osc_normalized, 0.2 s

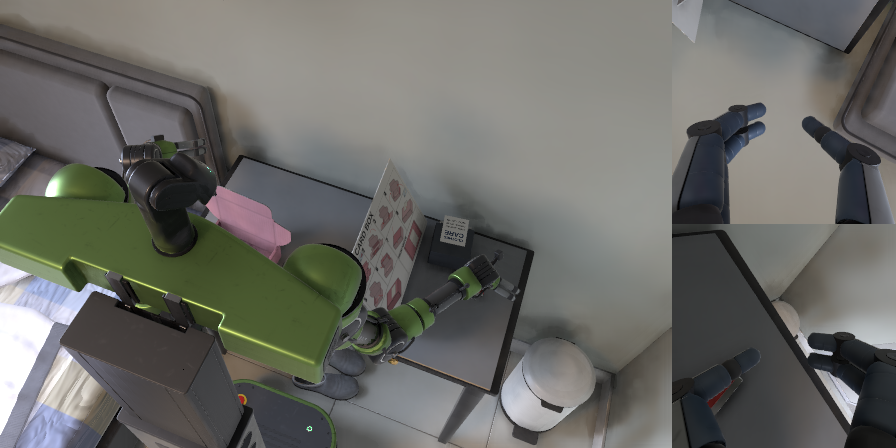R 592 -581 79, 26 -64 -72, -48 -73 48, 46, tips 0 -32 130, 12 31 131, -12 31 131. L 533 336 389, 80 -33 -50, 10 90 -43, 40, tips 0 29 145, 12 -28 146, -12 -28 146. Base. Camera -331 -396 1633, 51 19 -84, 36 -93 1

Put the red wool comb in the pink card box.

[-0.014, 0.072, -0.041, 0.256, -0.039, -0.285, 0.26, 0.000, 0.000, 0.000, 0.000, 0.000, 0.000, 0.000, 0.000, 0.000, 0.000, 0.000, 0.000, 0.000, 0.000, 0.000, 0.37, 0.000, 0.000, 0.000, 0.000, 0.000, 0.000, 0.000, 0.000, 0.000, 0.000, 0.000, 0.000]
